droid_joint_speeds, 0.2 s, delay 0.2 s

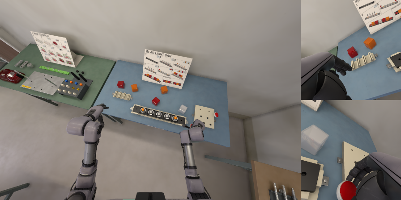R joints -17 0 103 -30 -62 49, 356 -344 68, -5 -5 -100, 74 -67 -1, 39, tips 15 18 125, 23 73 125, 5 73 125, -12 43 56, -28 40 51. L joints -10 14 132 10 -84 10, 400 309 231, 0 0 -100, -100 0 0, 96, tips 15 12 123, 26 -105 124, 5 -106 125, -16 -106 122, -40 -102 103. Torso joints 652. Base. Head 0 66. Camera 220 0 892, 41 0 -91, 0 -100 0

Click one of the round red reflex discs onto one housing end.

[-0.01, 0.00, 0.01, 0.00, -0.01, 0.00, 0.74, 0.000, 0.000, 0.000, 0.000, 0.000, 0.000, 0.000, 0.000, 0.000, 0.000, 0.000, 0.000, 0.000, 0.000, 0.000, 0.00, -0.01, 0.00, 0.00, 0.00, 0.00, 0.00, 0.000, 0.000, 0.000, 0.000, 0.000, 0.000, 0.000, 0.000, 0.000, 0.000, 0.000, 0.000, 0.000, 0.000, 0.000, 0.000, 0.000, 0.000, 0.00, 0.00, 0.00]
